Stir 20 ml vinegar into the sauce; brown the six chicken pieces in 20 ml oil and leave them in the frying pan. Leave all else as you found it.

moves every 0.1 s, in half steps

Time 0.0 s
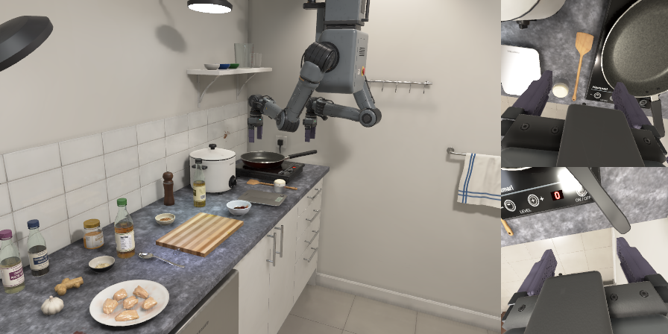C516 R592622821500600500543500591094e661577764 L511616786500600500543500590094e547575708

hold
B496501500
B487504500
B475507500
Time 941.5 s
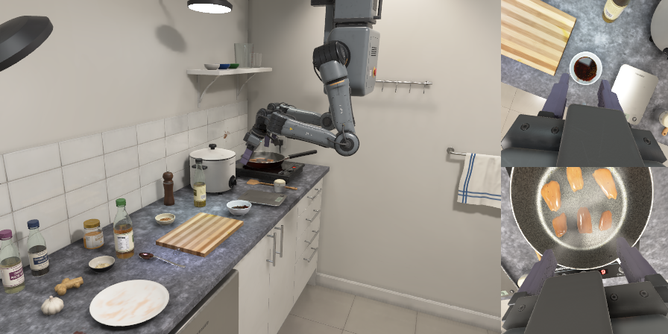C516 R533631825490599504542500591094e610584769 L497614667459591508520500598046e599584634

hold
hold
hold
hold
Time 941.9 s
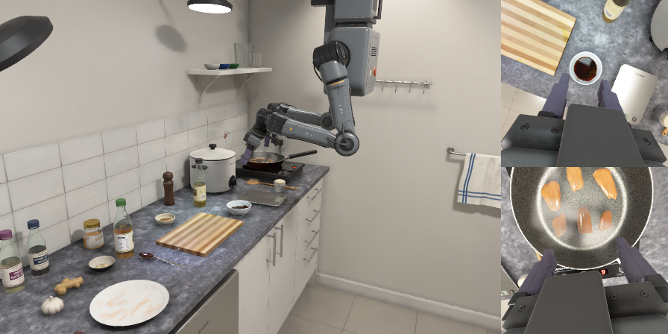C516 R533631825490599504542500591094e610584769 L497614667459591508520500598046e599584634

hold
hold
hold
hold
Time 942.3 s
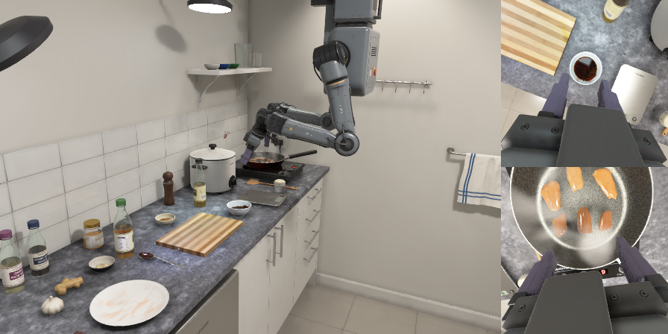C516 R533631825490599504542500591094e610584769 L497614667459591508520500598046e599584634

hold
hold
hold
hold
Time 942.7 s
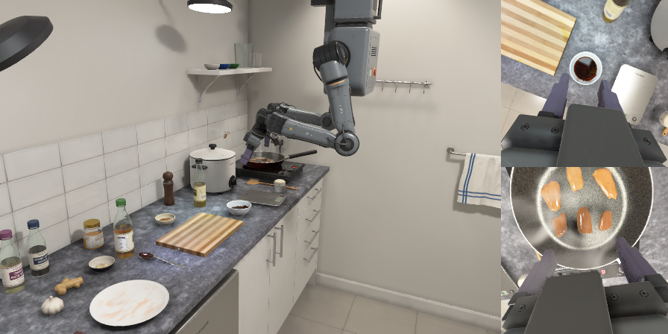C516 R533631825490599504542500591094e610584769 L497614667459591508520500598046e599584634

hold
hold
hold
hold
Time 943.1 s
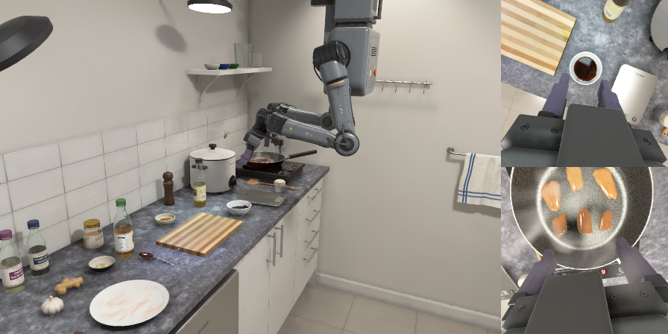C516 R533631825490599504542500591094e610584769 L497614667459591508520500598046e599584634

hold
hold
hold
hold
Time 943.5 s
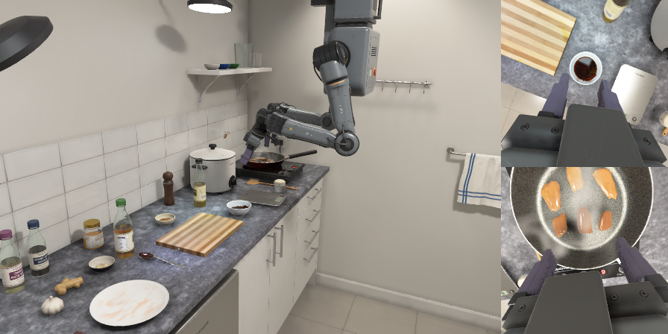C516 R533631825490599504542500591094e610584769 L497614667459591508520500598046e599584634

hold
hold
hold
hold
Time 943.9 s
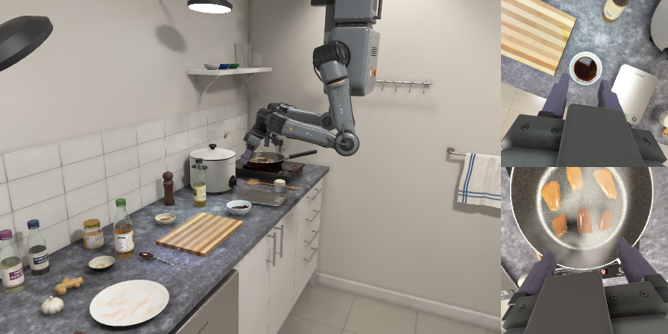C516 R533631825490599504542500591094e610584769 L497614667459591508520500598046e599584634

hold
hold
hold
hold
